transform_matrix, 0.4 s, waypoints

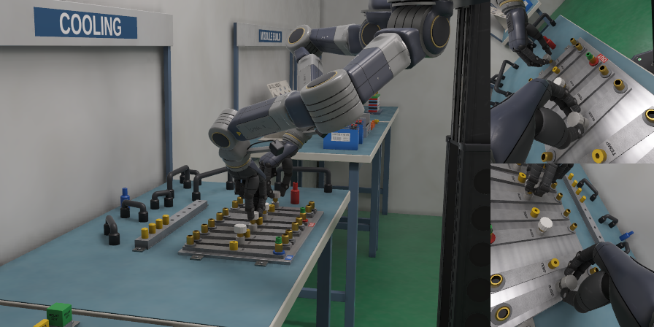R 365 -128 57, 0 1 -100, 88 47 1, 19, tips 16 30 124, 24 64 125, 6 64 125, -10 43 56, -22 42 51. L 419 96 59, 0 1 -100, 33 94 1, 18, tips 16 -30 124, 24 -62 125, 6 -65 125, -10 -42 56, -22 -42 51. Base. Camera 379 1584 440, 4 -98 -18, -100 -4 0
right matrix: -0.472 0.882 0.004 0.365 0.882 0.472 0.006 -0.128 0.003 0.006 -1.000 0.057; gripper: 0.019; thumb: 0.016 0.030 0.124; index: 0.024 0.064 0.125; middle: 0.006 0.064 0.125; ring: -0.010 0.043 0.056; little: -0.022 0.042 0.051
left matrix: -0.943 0.334 0.000 0.419 0.334 0.943 0.006 0.096 0.002 0.006 -1.000 0.059; gripper: 0.018; thumb: 0.016 -0.030 0.124; index: 0.024 -0.062 0.125; middle: 0.006 -0.065 0.125; ring: -0.010 -0.042 0.056; little: -0.022 -0.042 0.051
base: 0.000 0.000 0.000

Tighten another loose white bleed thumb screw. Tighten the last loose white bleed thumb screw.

right matrix: 0.386 0.922 0.007 0.369 0.922 -0.386 0.000 -0.129 0.002 0.006 -1.000 0.058; gripper: 0.005; thumb: 0.017 0.054 0.115; index: 0.022 0.054 0.122; middle: 0.006 0.054 0.120; ring: -0.011 0.042 0.056; little: -0.021 0.041 0.051
left matrix: -0.333 0.943 -0.005 0.420 0.943 0.333 0.005 0.095 0.006 -0.003 -1.000 0.059; gripper: 0.004; thumb: 0.018 -0.055 0.115; index: 0.022 -0.052 0.121; middle: 0.006 -0.055 0.121; little: -0.021 -0.042 0.050
